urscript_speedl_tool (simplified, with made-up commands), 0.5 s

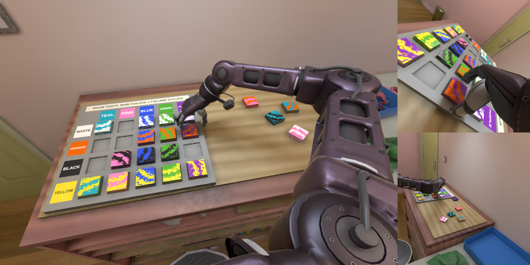R -20 432 402, 0 100 0, -99 0 -15, 63, tips 12 2 105, 20 76 105, 5 78 105, -9 34 52, -18 32 48. Base. Head -31 50. Camera 1377, 0 76 65, 100 0 0

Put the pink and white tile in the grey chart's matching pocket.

speedl(in_tool([0.031, -0.234, -0.033, 0.01, -0.01, 0.59]), a=5)
rq_move(60)
set_thumb([0.000, 0.000, 0.000])
set_index([0.000, 0.000, 0.000])
set_middle([0.000, 0.000, 0.000])
set_ring([0.000, 0.000, 0.005])
set_little([0.000, 0.000, 0.000])
set_base([0.000, 0.000, 0.000])
set_head([0.00, 0.00])
